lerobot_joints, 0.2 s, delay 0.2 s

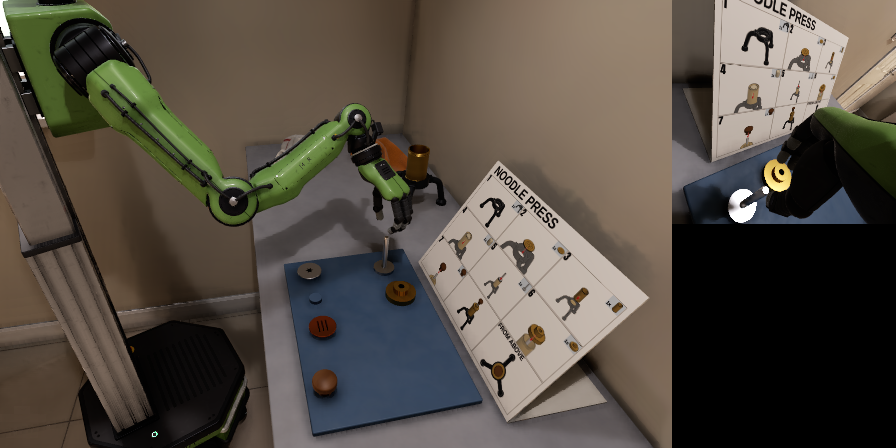R joints 26 37 91 -105 65, 514 -486 156, 0 0 -100, 22 -98 0, 35, tips 15 22 125, 21 72 125, 4 72 126, -12 72 122. Torso joints 774. Base. Camera -15 -1077 701, 45 68 -58, 84 -55 0
{"j1.pos": 25.5, "j2.pos": 37.0, "j3.pos": 91.4, "j4.pos": -104.6, "j5.pos": 64.5, "grip.pos": 37, "thumb_x.pos": 14.7, "thumb_y.pos": 21.9, "thumb_z.pos": 124.6, "index_x.pos": 21.0, "index_y.pos": 71.7, "index_z.pos": 125.3, "middle_x.pos": 4.2, "middle_y.pos": 72.3, "middle_z.pos": 125.5, "ring_x.pos": -12.3, "ring_y.pos": 72.2, "ring_z.pos": 121.8, "t1.pos": 773.6, "forward.pos": 0.0, "left.pos": 0.0, "turn_left.pos": 0.0}

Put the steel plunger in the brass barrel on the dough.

{"j1.pos": 20.9, "j2.pos": 35.6, "j3.pos": 87.7, "j4.pos": -95.3, "j5.pos": 64.6, "grip.pos": 37, "thumb_x.pos": 14.8, "thumb_y.pos": 21.6, "thumb_z.pos": 124.7, "index_x.pos": 21.0, "index_y.pos": 71.9, "index_z.pos": 125.3, "middle_x.pos": 4.2, "middle_y.pos": 72.2, "middle_z.pos": 125.6, "ring_x.pos": -12.4, "ring_y.pos": 72.9, "ring_z.pos": 121.8, "t1.pos": 773.7, "forward.pos": -0.1, "left.pos": 0.0, "turn_left.pos": 0.0}
